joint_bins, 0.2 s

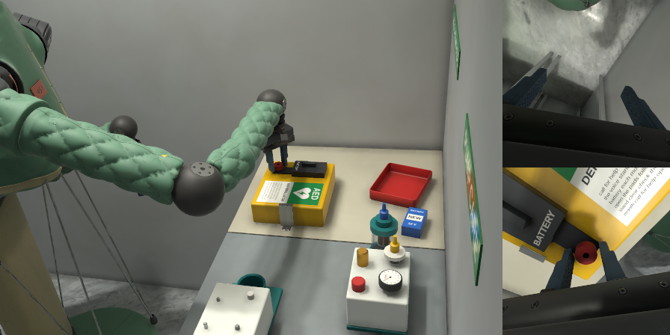R joints 68 26 -84 94 -110 87 132, 768 -3 893, 0 0 -100, -91 -42 0, 38. L joints -28 7 -14 144 2 -107 7, 327 157 809, 12 -8 -99, 18 98 -6, 110. Torso joints 780. Camera 613 -1439 1774, 4 85 -52, 99 -12 -12

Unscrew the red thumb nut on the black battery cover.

130 128 125 128 130 126 99 7 128 128 128 128 128 128 128 255 128
